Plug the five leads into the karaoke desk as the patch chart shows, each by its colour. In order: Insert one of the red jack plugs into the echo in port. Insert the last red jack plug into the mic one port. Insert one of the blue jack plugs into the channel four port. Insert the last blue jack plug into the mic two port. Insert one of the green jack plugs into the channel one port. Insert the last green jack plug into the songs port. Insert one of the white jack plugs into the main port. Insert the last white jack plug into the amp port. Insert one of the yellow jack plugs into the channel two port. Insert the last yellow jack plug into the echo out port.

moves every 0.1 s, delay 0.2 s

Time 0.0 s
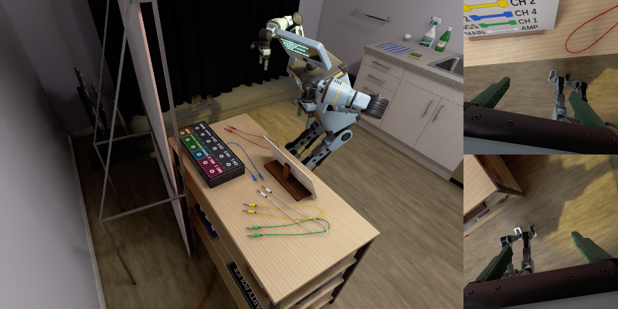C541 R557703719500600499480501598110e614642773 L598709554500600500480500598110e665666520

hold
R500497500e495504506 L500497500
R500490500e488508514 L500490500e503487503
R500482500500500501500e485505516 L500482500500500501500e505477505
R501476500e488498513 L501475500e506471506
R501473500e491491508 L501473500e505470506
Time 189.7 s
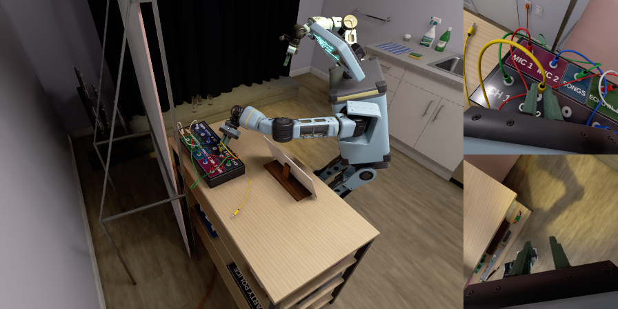C541 R588685685475597506527501596032e679627693 L485739535455573449426500567013e559686504

L501505503
L501508503
L501509502
L501508501
L501507500
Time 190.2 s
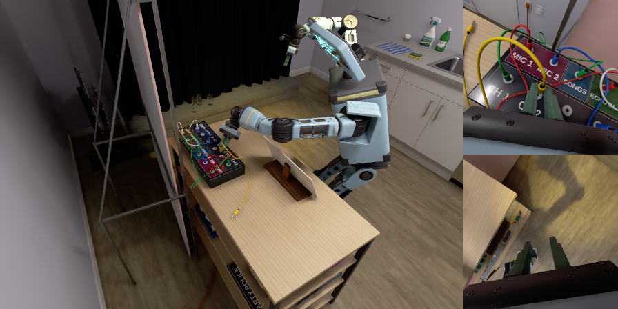C541 R588685685475597506527501596032e679627693 L486740536455573449425500567013e559687505

L500505500
L500505501
hold
hold
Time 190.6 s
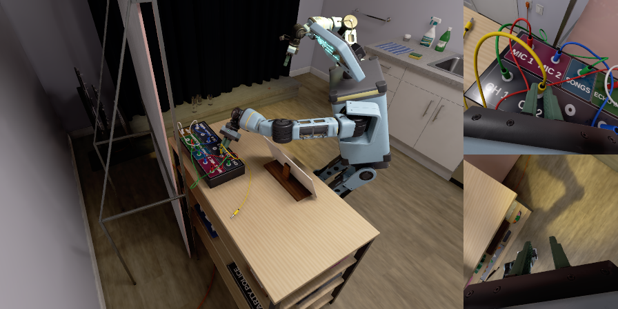C541 R588685684475597506527501596032e679627693 L486743536455573449425500567013e559689505

hold
L500502501
L500504501
L500507501
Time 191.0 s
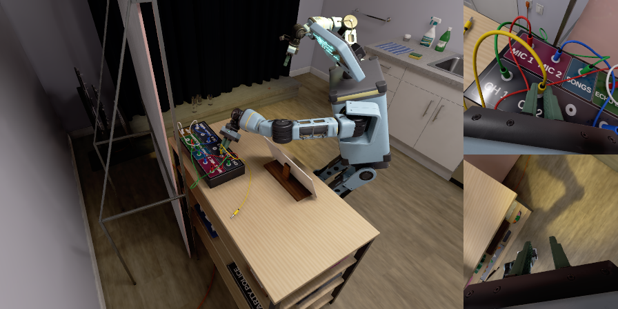C541 R588685684475597506527501596032e679627693 L486744536455573449425501567013e559689506

L500509500
L500511500
L500512500
L501512501
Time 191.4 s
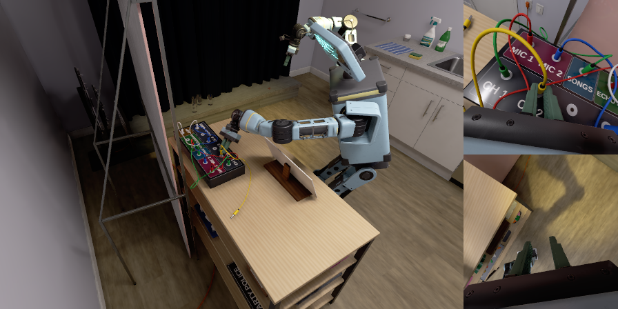C541 R589685685475597506527501596032e679627693 L486746536454573449425500566013e559690506

L500515500
L500517500501501499500
L500518500
L500515500
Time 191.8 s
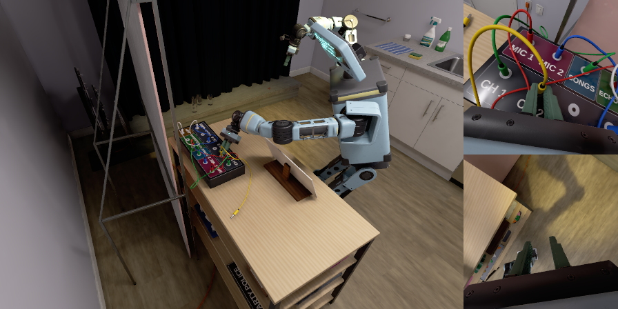C541 R589685685475597506527501596032e679627693 L486748536454572448425500566013e559692507

L500514500
hold
L500515500
hold
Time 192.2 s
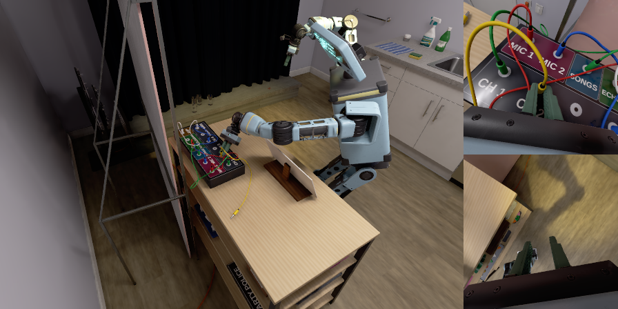C541 R589685685475597506527501596032e679627693 L486749536453571448425499566013e559693507

hold
L500509500
L500503500
L500501500e499495498
L500499500
hold
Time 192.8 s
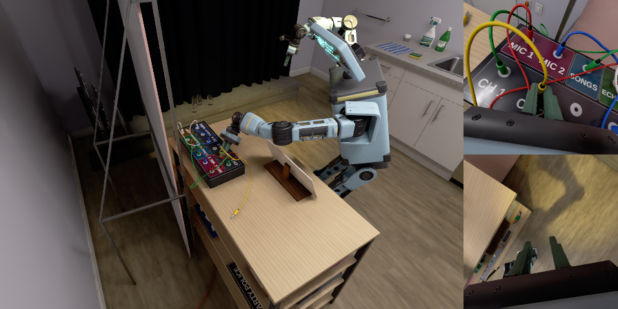C541 R588685684475597506527501596032e679627693 L486749536454572448426500567013e559693506

hold
hold
hold
L501498501500500499520
hold
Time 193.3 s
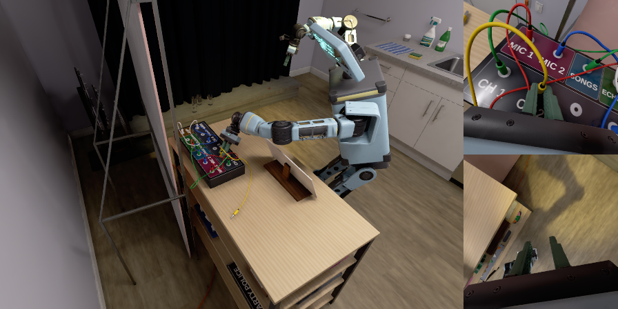C541 R588684684475597506527501596032e679627693 L486749536454573449426500567013e559692506

hold
L500502499
L500501500
L502496502
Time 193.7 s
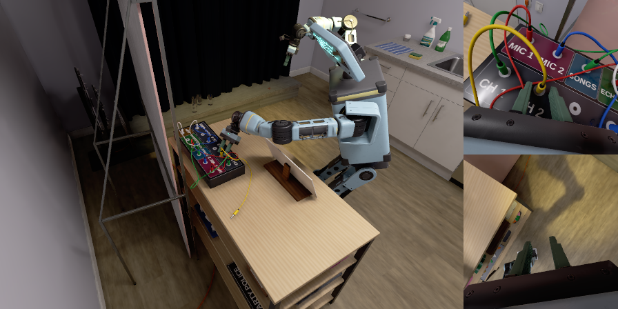C541 R588684685475597506527501596032e679627693 L486749536454573449426500567033e559691506

L505489505501500500500
L507479508502500499500
L508470509503500497500
L508463510507501494500
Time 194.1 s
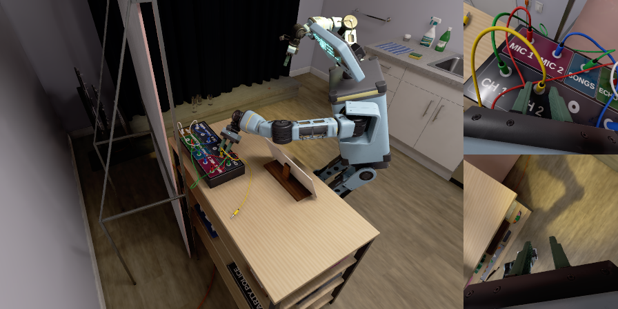C541 R588685685475597506527501596032e679627693 L487746537454573450426500567033e559690506

L508463508510503490500
L508466504513506487500e501479484
L507470500515510484500
L507475493514514484500
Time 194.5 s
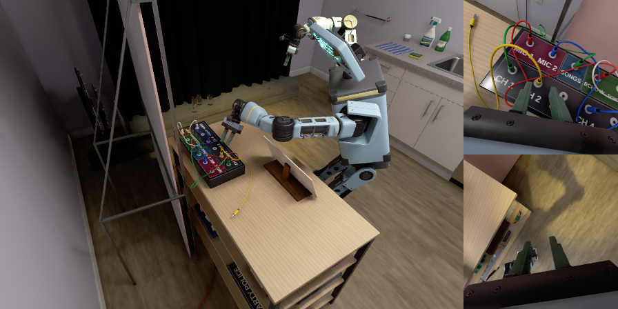C541 R588685685475597506527501596032e679627693 L490732541460582458428500569033e559683502

L508480485511517485500
L510484476507520489500
L511487469505523492500
L513491461502526495500
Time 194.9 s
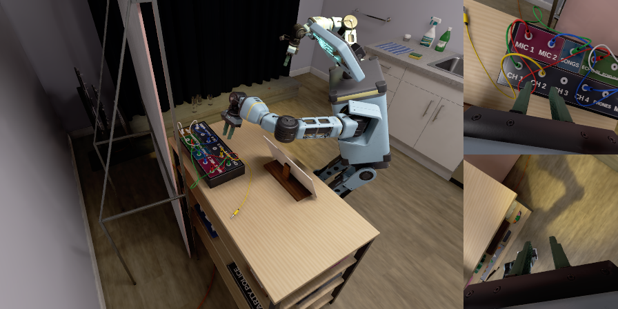C541 R588685685475597506527501596032e679627693 L494720538475595482443501582033e560677492

L514494456500527498500
L514496455500527499500
L514496456500527499500e524499458
L514496455500527498500
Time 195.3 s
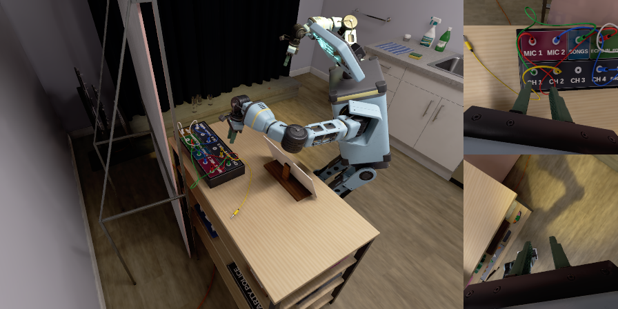C541 R588685685475597506527501596032e679627693 L499716522478597495478500598033e567677473

L515496456499527497500
L515496455498527494500
L516497454497526492500
L516497453496525490500
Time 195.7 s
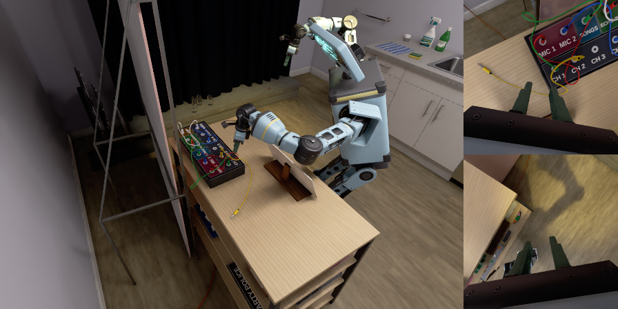C541 R588685685475597506527501596032e679628693 L505714503479598504519500598033e578677456

L516496452495524490500
L515496456494521491500
L514497461494518492500
L510498471495513494500e507495495
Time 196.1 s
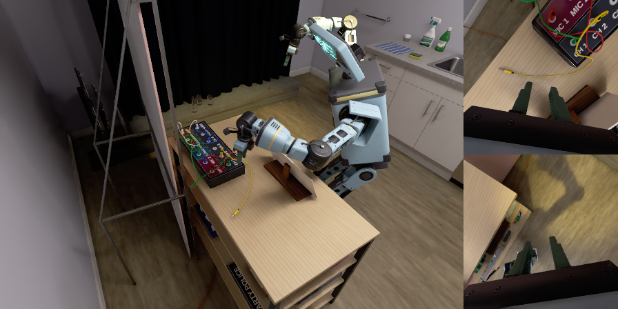C541 R588685685475597506527501596032e679628693 L512712482494600504554500584033e584677449

L506498481497508497500
L502499492
L501500498
L500500500
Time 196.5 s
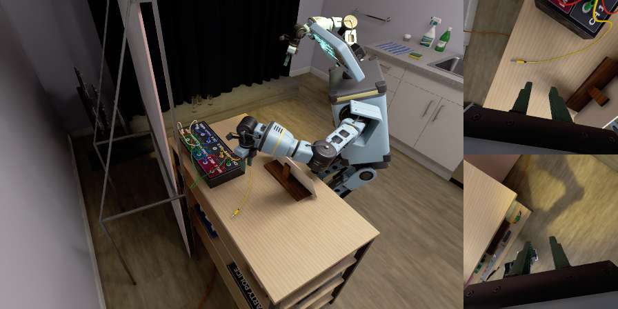C541 R588684684475597506527501596032e679627693 L516711469502600498570500572033e586676447

hold
hold
B504496498
B512489495
B521481492
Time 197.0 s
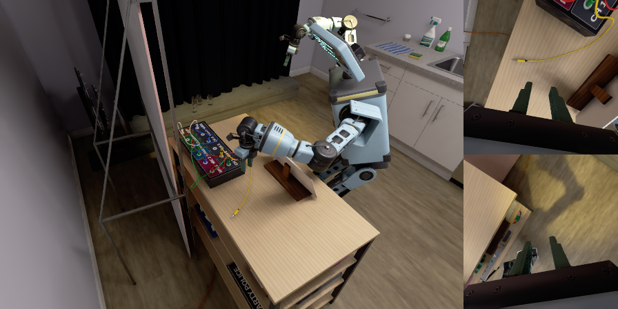C541 R588685685475597506527501596032e679627693 L517711468502600497570500571033e587676447

B528474490
B532470488
B534468486
B534468486
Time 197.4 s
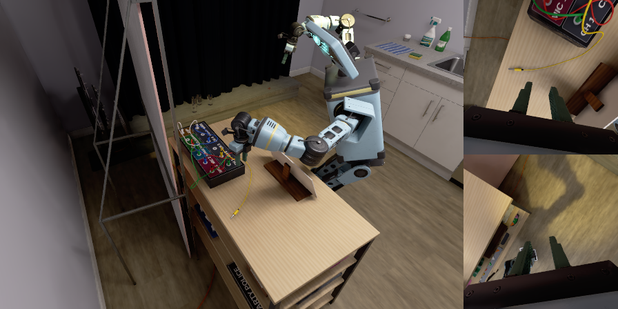C541 R585684695475597507529500596032e676627702 L509711481502600498572500570033e578676458

B532470487
B528474489
B522480491
B514487495
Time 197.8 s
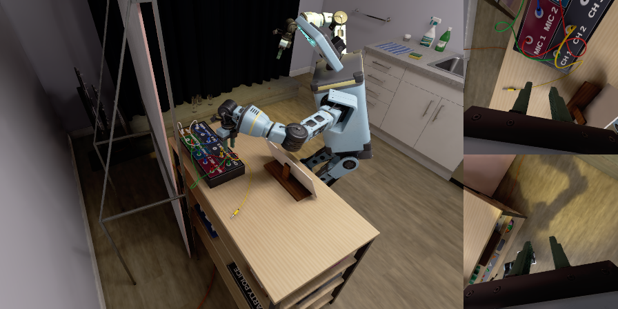C541 R580685716476597508532501595032e671627719 L495711505502600497574500567033e564676479

hold
hold
hold
hold
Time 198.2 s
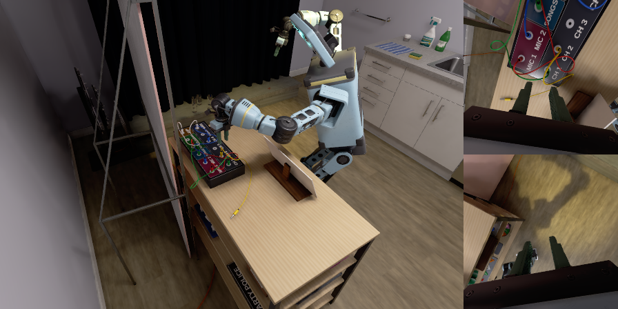C541 R578685726476597508534501594032e669627727 L489711517502600497576500565033e557676489

hold
hold
hold
hold
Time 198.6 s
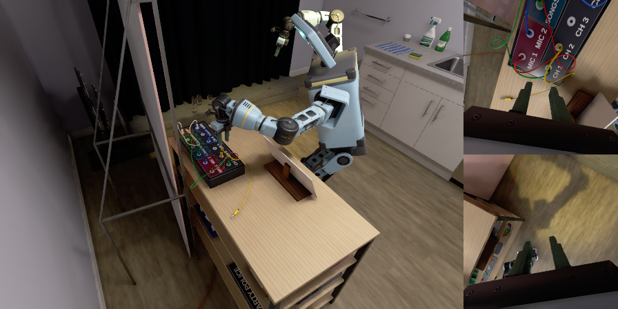C541 R578685725476597508534501594032e669627727 L490711515502600497575500566033e558676488

hold
hold
L502501495499502499500
L504503487498504498500
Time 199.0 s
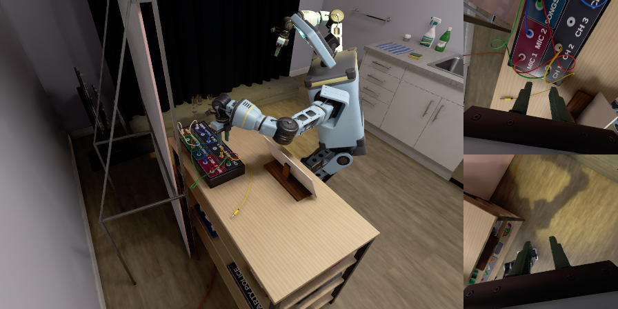C541 R579685725476597508534501594032e669627727 L490711515502600497576500566033e558676488

L508507476496508497500
L511509467494512496500
L513511460492516495500
L514514455490520494500
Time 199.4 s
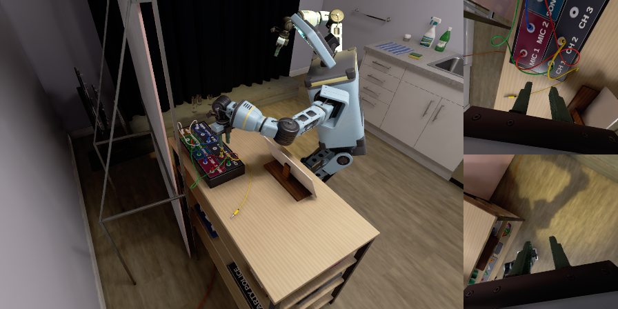C541 R578685725476597508534501594032e669627727 L491712510504600494580500560033e559677487

L514516455489521494500
L513516456488522495500
L511518459487522496500
L510519461487522497500
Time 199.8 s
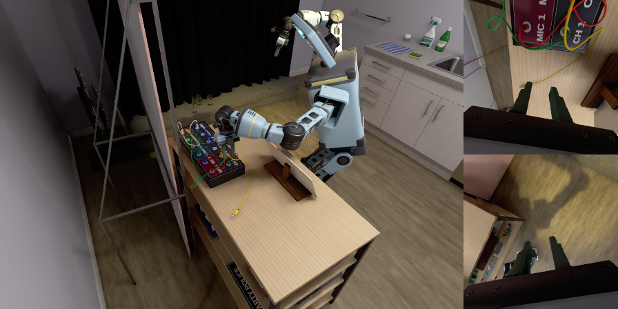C541 R578685725476597508534501594032e669627727 L497718492508597478593500536033e565679481

L510520462487522498500
L509522463487523499500
L508523465487523501500
L507525466487522502500
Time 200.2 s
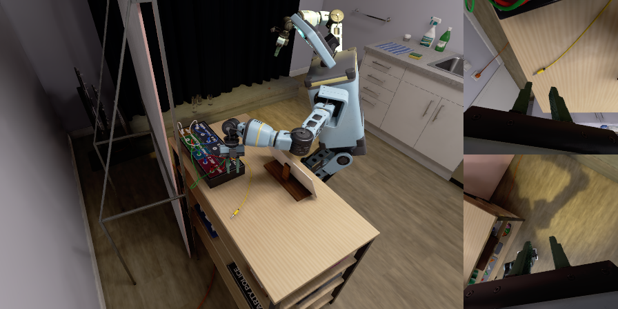C541 R578685725476597508534501594032e669627727 L501727474502591458600500504033e574681474

L506528469488522503500
L505531473488522503500
L504536479489521504500
Re500500500 L503539485491519505500e517503495
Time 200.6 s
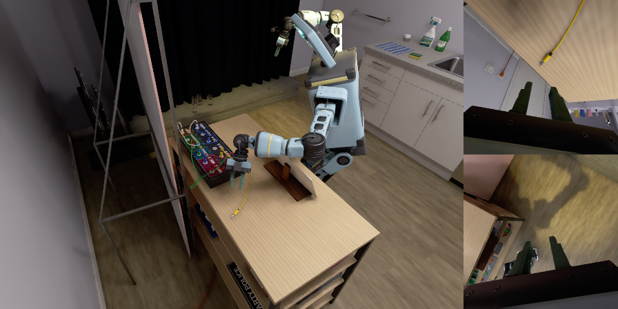C541 R578685725476597508534501594032e669627727 L504738459483581444596500471033e587683468

L502539490494514504500
L500535495496510503500
L500527498
L500517500499502501500
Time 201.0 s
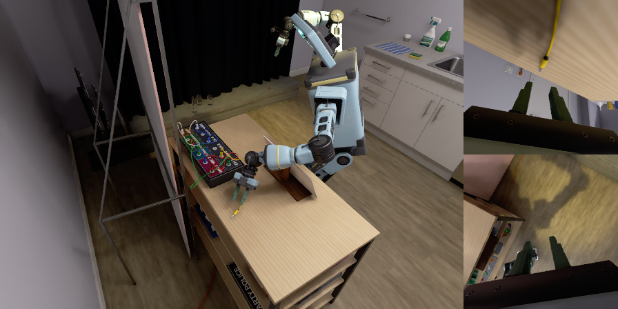C541 R579685725476597508534501594032e669627727 L505754452462570440585500447033e594683466

hold
L501502500
hold
hold
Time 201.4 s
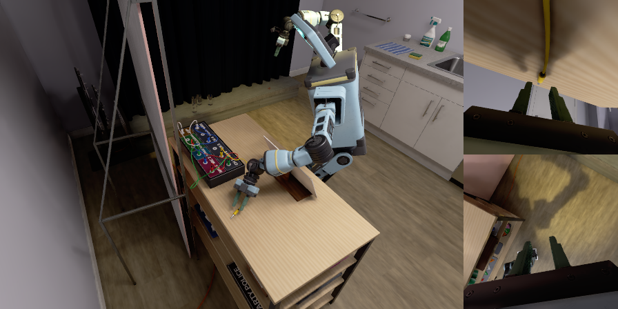C541 R578685725476597508534501594032e669627727 L504762451458568440582500442033e591684467

L498500498
L496500496
L495500495
L495500495
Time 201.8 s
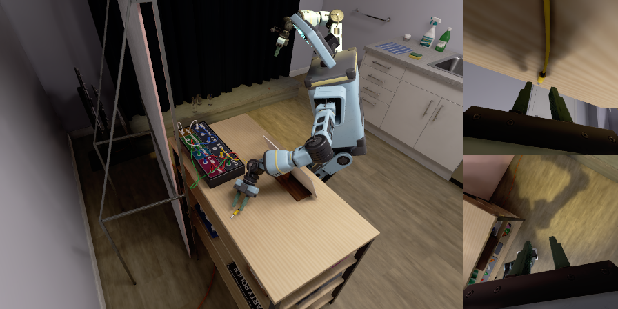C541 R578685725476597508534501594032e669627727 L504762451458568440582500442033e591684467

hold
hold
hold
hold
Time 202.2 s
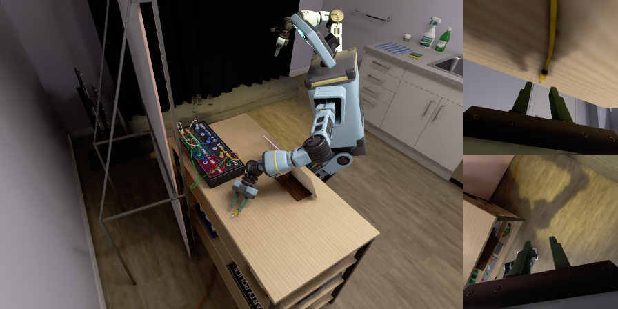C541 R578685725476597508534501594032e669627727 L502762449458568440582500442033e590684467

L500502501
L501504501
L501505501
L500504500
L500505500
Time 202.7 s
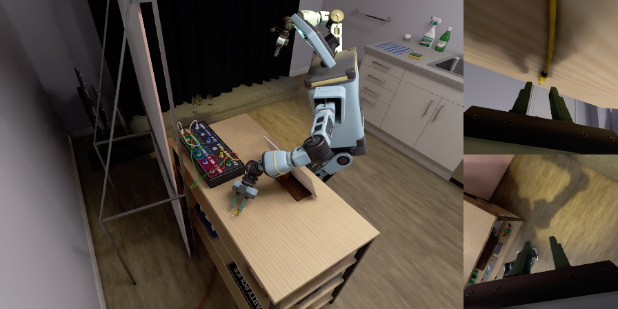C541 R578685725476597508534501594032e669627727 L503763450458568440582500442033e590684467

L500505500
L500505500
L500506500
L500506500
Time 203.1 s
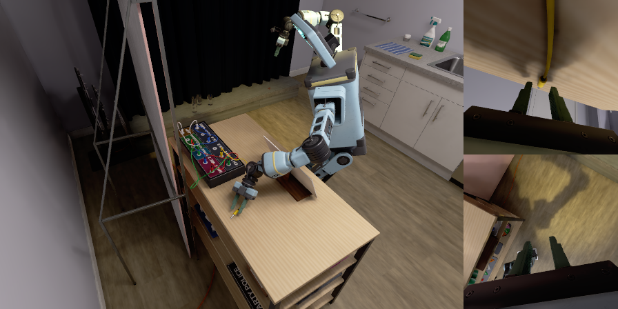C541 R578685725476597508534501594032e669627727 L503765450458568440582500442033e589685468

L500506500
L501506500
L501506500
L500505500
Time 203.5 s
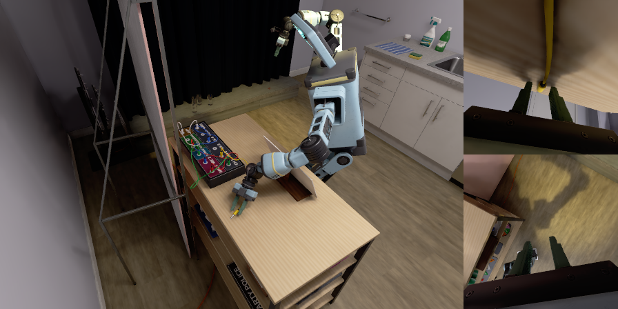C541 R578685725476597508534501594032e669627727 L503768450458568440582500442033e587685468

L500500500
hold
hold
hold
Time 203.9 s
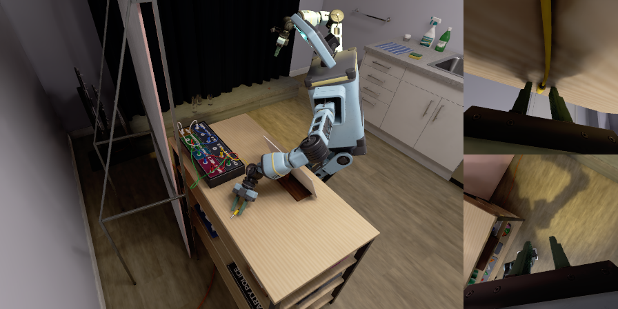C541 R578685725476597508534501594032e669627727 L503768450458568440582500442032e587685468

hold
hold
L500500500500500500468
hold
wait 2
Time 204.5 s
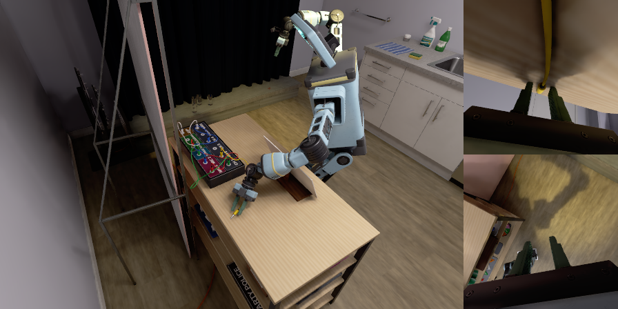C541 R578685725476597508534501594032e669627727 L503768450458568440582500442023e587685468

hold
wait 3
L500494500
L500486500500499500500
L499475501501498499500
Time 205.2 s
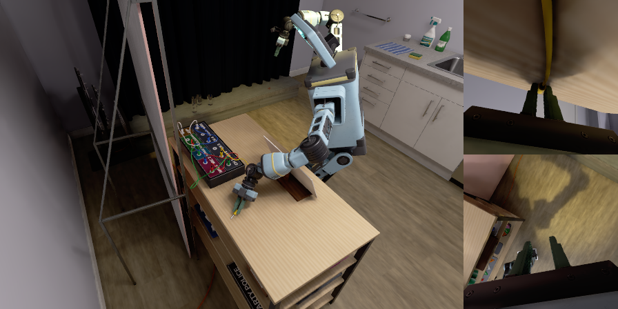C541 R578685725476597508534501594032e669627727 L503768450458568440582500442013e587685468

L498465502502496499500
L498457505504492498500
L495451509506489497500
L492452516509485495500
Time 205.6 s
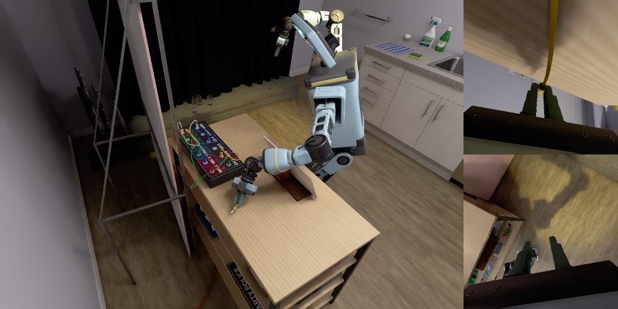C541 R578685725476597508534501594032e669627727 L503756450462570440584500446013e591684467

L489456522510482495500
L486462529511480495500
L483465535513478496500
L481468539514478498500
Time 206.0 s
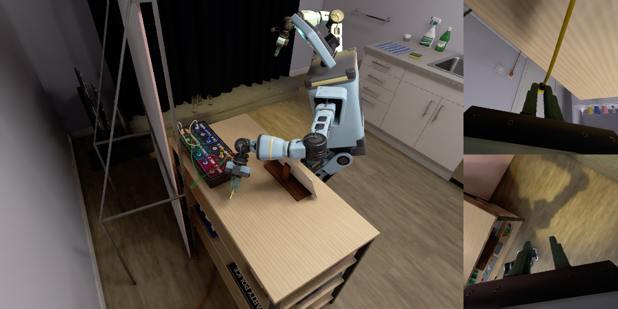C541 R579685725476597508534501594032e669627727 L500736458480580444594500467013e587683468

L480470540513478499500e458492526
L479473542514477500500e459488529
L478475544514477501500
L477479545514478502500
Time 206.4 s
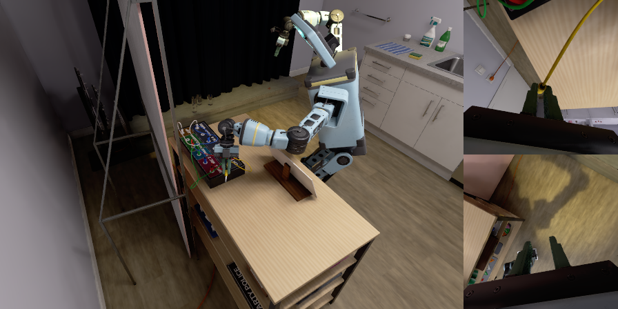C541 R578685725476597508534500594032e669627727 L492722476499591459600500499013e569681478

L475482546515478504500
L474486546514477506500
L474489547514477507500
L473493548514477508500
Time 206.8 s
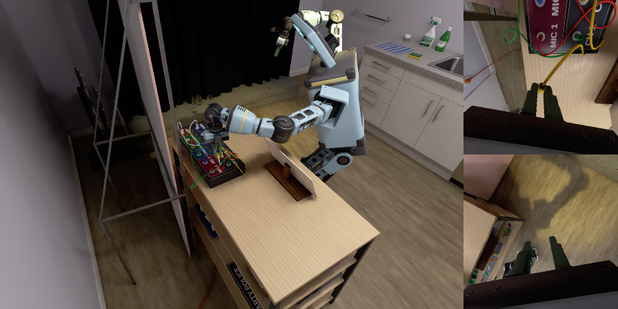C541 R578685725476597508534500594032e669627727 L482713496506598482595500533013e555677492

L472495547513477509500
L470496547512478510500
L470496548511478511500
L470497548510477512500e494500513
